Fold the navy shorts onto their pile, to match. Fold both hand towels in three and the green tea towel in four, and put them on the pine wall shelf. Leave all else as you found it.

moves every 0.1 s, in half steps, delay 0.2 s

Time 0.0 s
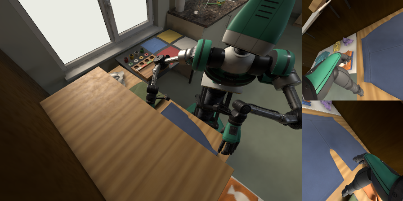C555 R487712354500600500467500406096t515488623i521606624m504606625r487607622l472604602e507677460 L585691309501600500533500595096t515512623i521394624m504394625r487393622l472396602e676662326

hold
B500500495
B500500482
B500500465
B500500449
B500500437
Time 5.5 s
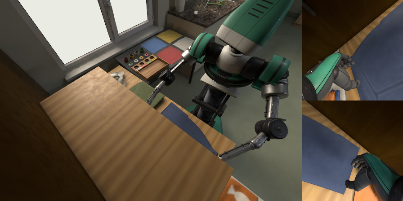C555 R464724329500600500432500426052t515514624i521580625m504580625r488581622l473583609e518682424 L543724263500600500568500574052t514486624i521420625m504419625r488419622l473417609e637667316

R501498503e488524504 L500496500e508510484
R501500503e485532505 Le511522483
Re486532503 Le510524485
R500494500e485536501 Le509528482
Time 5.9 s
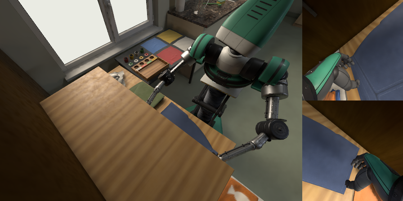C555 R464724329500600500432500426052t515514624i521580625m504580625r488581622l473583609e516686424 L543724263500600500568500574052t514486624i521420625m504419625r488419622l473417609e638669313

R500494500e483540500 Le510530480
Re479542499 Le510534478
Re480544497 L500494500e508536478
Re481546495 L500496500e506538479
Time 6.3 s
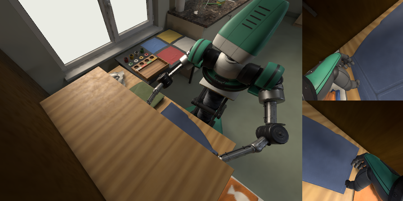C555 R464723329500600500432500427052t515514624i521580625m504580625r488581622l473583609e512694424 L543723263500600500568500574052t514486624i521420625m504419625r488419622l473417609e640676310

Re481544495 Le503536480
Re479542492 Le503538480
R502498501e481540493 Le503536482
R500500500e482538491 L502500501e502534484
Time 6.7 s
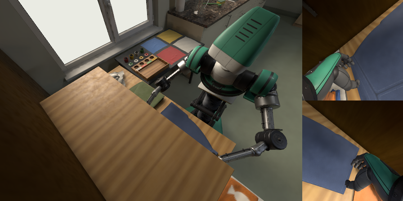C555 R464723329500600500432500427052t515514624i521580625m504580625r488581622l473583609e508703423 L543723263500600500568500574052t514486624i521420625m504419625r488419622l473417609e641683305

Re484532492 Le499528485
R499502502e488528491 Le499526487
Re489522494 L500500500e499520491
R502502501 L500502500e498514493
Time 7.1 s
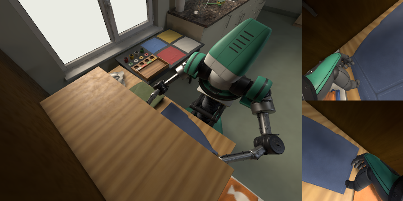C555 R464723329500600500432500427052t515514624i521580625m504580625r488581622l473583609e505710421 L543723263500600500567500574052t514486624i521420625m504419625r488419622l473417609e641690302

Le500508496
hold
hold
hold
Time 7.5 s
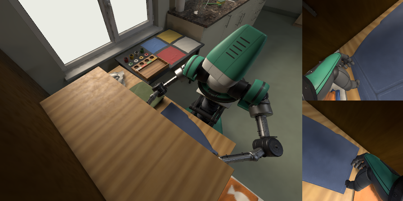C555 R464723329500600500432500427052t515514624i521580625m504580625r488581622l473583609e504712421 L543723263500600500567500574052t514486624i521420625m504419625r488419622l473417609e641692301

hold
R500502500
B502500499
B507500499
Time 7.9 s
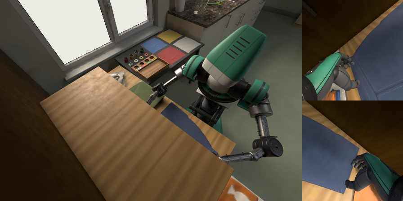C555 R464723329500600500432500427052t515514624i521580625m504580625r488581622l473583609e504712421 L543723263500600500568500574052t514486624i521420625m504419625r488419622l473417609e641692301

B515500500
B522500500
B526500500
B525500500
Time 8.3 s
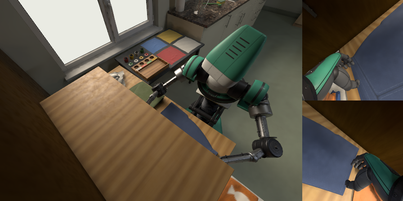C555 R462723326500600500432500427052t515514624i521580625m504580625r488581622l473583609e500712417 L541723260500600500568500574052t514486624i521420625m504419625r488419622l473417609e637692297

B521500500
B513500499
hold
hold
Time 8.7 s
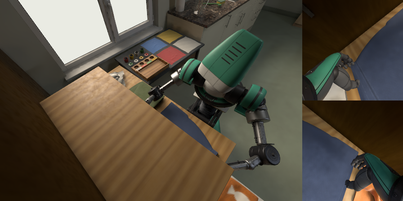C555 R455724319500600500432500427052t515514624i521580625m504580625r488581622l473583609e495712410 L534724253500600500568500574052t514486624i521420625m504419625r488419622l473417609e632692290

hold
hold
hold
R500504500 L500504500e496516500
